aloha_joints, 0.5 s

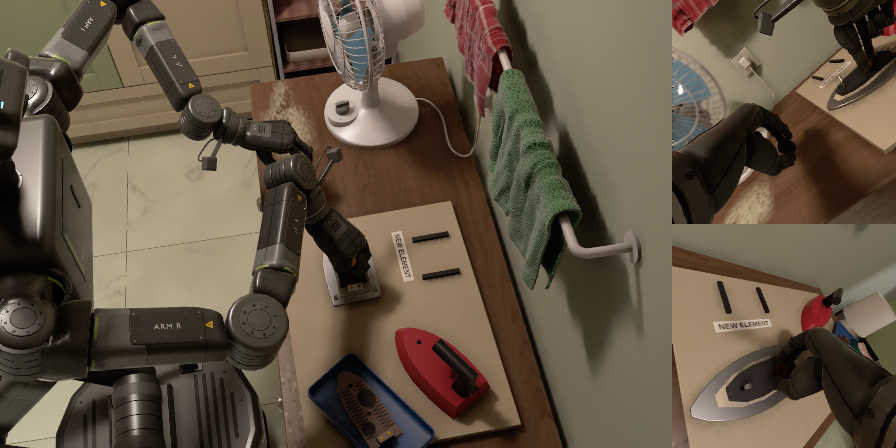R joints 75 5 -83 80 39 -111 117, 519 -13 52, 0 0 -100, 66 -75 0, 22, tips 15 28 124, 23 64 125, 6 65 124, -10 42 58, -21 40 53. L joints 96 66 -123 130 2 -50 95, 455 215 72, 36 -8 -93, -90 21 -37, 20, tips 15 -29 124, 23 -62 126, 6 -65 126, -10 -41 64, -21 -39 58. Torso joints 285. Camera 421 -836 1343, 6 58 -82, 98 -19 -6
[1.675, 1.143, -2.152, 2.277, 0.033, -0.866, 1.665, 0.21, 0.015, -0.029, 0.124, 0.023, -0.062, 0.126, 0.006, -0.065, 0.126, -0.010, -0.041, 0.064, -0.021, -0.039, 0.058, 1.302, 0.087, -1.456, 1.404, 0.674, -1.929, 2.034, 0.22, 0.015, 0.028, 0.124, 0.023, 0.064, 0.125, 0.006, 0.065, 0.124, -0.010, 0.042, 0.058, -0.021, 0.040, 0.053, 0.285]

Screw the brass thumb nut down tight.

[1.674, 1.144, -2.153, 2.276, 0.031, -0.866, 1.666, 0.17, 0.015, -0.031, 0.124, 0.023, -0.061, 0.125, 0.006, -0.063, 0.125, -0.010, -0.041, 0.064, -0.021, -0.039, 0.058, 1.374, 0.346, -1.566, 1.698, 0.686, -1.436, 1.470, 0.33, 0.016, 0.022, 0.123, 0.023, 0.070, 0.125, 0.006, 0.070, 0.124, -0.011, 0.042, 0.058, -0.021, 0.040, 0.053, 0.286]
